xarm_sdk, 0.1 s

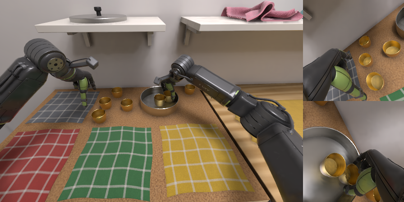R 649 -121 844, 9 -19 -98, 91 42 0, 43, tips 15 7 124, 15 87 125, 6 44 74, -10 40 65, -21 39 59. L 544 228 919, 0 0 -100, -100 0 0, 72, tips 15 12 123, 16 -105 124, 6 -43 74, -10 -41 67, -21 -39 60. Base. Head -3 38. Camera 109 -4 1222, 79 -4 -62, -5 -100 0
right.set_servo_cartesian([648.5, -120.8, 844.1, -179.9, 12.3, 114.6])
right.set_gripper_position(380)
right.move_thumb(15.1, 7.3, 124.3)
right.move_index(15.4, 86.7, 125.3)
right.move_middle(6.3, 43.8, 74.0)
right.move_ring(-9.7, 40.2, 65.4)
right.move_little(-21.5, 38.7, 58.8)
left.set_servo_cartesian([544.4, 227.7, 919.4, 179.9, -0.1, -90.0])
left.set_gripper_position(634)
left.move_thumb(15.1, 12.3, 123.0)
left.move_index(15.5, -105.5, 123.8)
left.move_middle(5.8, -43.2, 74.0)
left.move_ring(-9.9, -40.5, 66.6)
left.move_little(-21.1, -39.0, 60.1)
base.move(0.0, 0.0, 0.0)
head.move(-3.0, 38.0)

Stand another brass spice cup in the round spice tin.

right.set_servo_cartesian([648.5, -121.1, 846.0, -179.9, 12.3, 114.6])
right.set_gripper_position(428)
right.move_thumb(15.1, 3.3, 124.3)
right.move_index(15.4, 90.7, 125.3)
right.move_middle(6.3, 43.8, 74.2)
right.move_ring(-9.8, 40.5, 64.9)
right.move_little(-21.3, 38.8, 59.2)
left.set_servo_cartesian([544.9, 226.6, 919.3, 179.9, 0.2, -90.5])
left.set_gripper_position(559)
left.move_thumb(15.1, 3.8, 124.0)
left.move_index(15.5, -97.5, 124.8)
left.move_middle(5.8, -43.2, 73.9)
left.move_ring(-9.9, -40.7, 66.6)
left.move_little(-20.9, -38.4, 60.4)
base.move(-0.2, 0.2, 0.0)
